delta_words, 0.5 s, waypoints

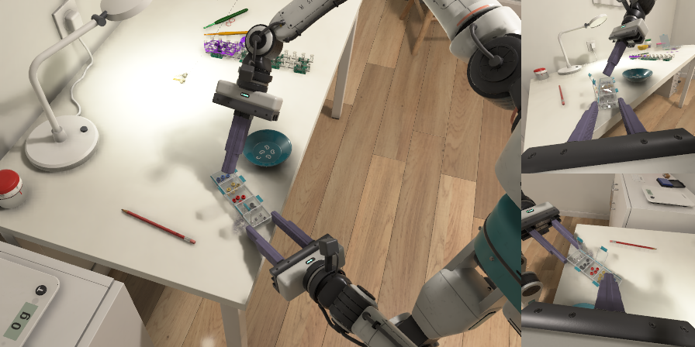R -69 788 648, -28 74 -61, -91 0 42, 0. L 4 822 526, -54 29 79, 83 0 56, 48. Camera 1578, 0 78 62, 100 0 0

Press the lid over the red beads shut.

R left 19 up 40 near 79 tipaway 0 open 1 L near 1 tipaway 0 close 8
